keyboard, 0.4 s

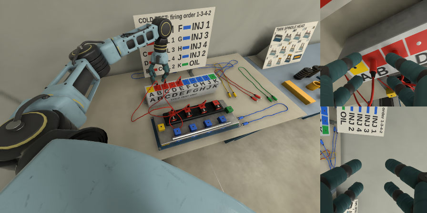R 453 153 226, -33 21 92, -16 -97 16, 30, tips 19 -23 131, 19 23 131, -19 23 131, -19 -23 131. L -9 414 448, -7 96 -27, 98 1 -22, 30, tips 19 23 131, 19 -23 131, -19 -23 131, -19 27 131. Base. Head 25 58. Camera 1391, 0 85 53, 100 0 0

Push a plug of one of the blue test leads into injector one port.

R> x1 L> a28 r46 w14 i4 q1 ring 0 -4 0
